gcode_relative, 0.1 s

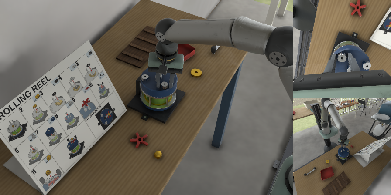R 591 -36 141, 0 0 -100, 90 44 0, 32. Camera 195 784 1056, 34 -59 -74, -87 -50 1

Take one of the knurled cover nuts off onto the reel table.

G91 G1 X0.0 Y0.0 Z0.0 A0.0 B0.0 C-12.9 S32.0
